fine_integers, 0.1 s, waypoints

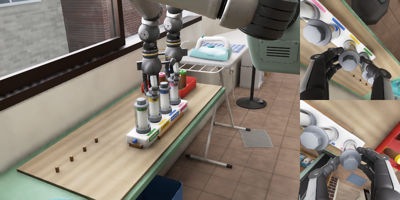R 485 -136 988, 1 0 -100, 59 -80 1, 47, tips 0 -32 144, 23 25 146, 0 33 147, -23 22 145. L 490 46 990, -1 0 -100, -60 80 0, 48, tips 0 32 144, 23 -25 146, 0 -34 147, -23 -24 146. Base. Camera -43 979 1424, 47 -79 -39, -87 -49 -6
48480,-13587,98795,29795,9800,97,4712,0,-3162,14426,2303,2535,14626,0,3321,14684,-2303,2238,14548,49002,4649,98978,9970,-29707,31,4757,0,3155,14447,2303,-2460,14608,0,-3372,14662,-2303,-2424,14595,0,0,0

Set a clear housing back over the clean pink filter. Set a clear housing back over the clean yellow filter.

48526,-13519,98457,30260,8563,20,3268,0,196,13030,2303,714,13998,0,454,13879,-2303,662,14050,48959,4603,98653,8637,-30186,-62,3317,0,-270,13036,2303,-752,14099,0,-614,13958,-2303,-543,14004,32,-70,2
